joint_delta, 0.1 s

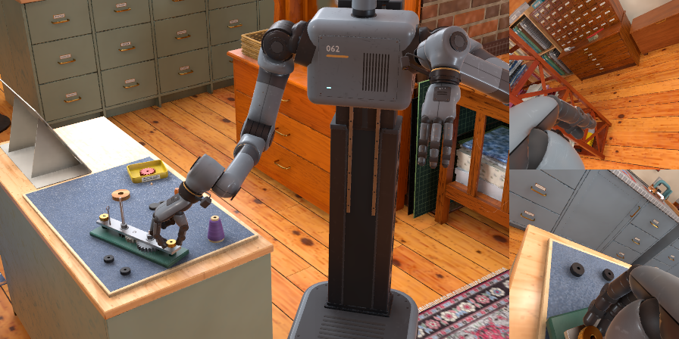R joints -1 15 -1 98 -21 -84 72, 503 -428 72, 0 0 -100, 35 -94 0, 22, tips 16 27 123, 25 65 124, 6 65 124, -13 42 57. L joints 42 65 -19 129 58 -98 54, 560 216 435, 0 1 -100, -100 1 0, 96, tips 17 13 122, 29 -106 123, 6 -107 125, -18 -107 121. Torso joints 721. Base. Camera 1977 252 1094, -85 -26 -45, -27 96 -3

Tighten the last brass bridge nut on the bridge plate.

R422585492573652647290503t500499500i500502500m500502500r500499500 L502499499501500499501500 B500500500
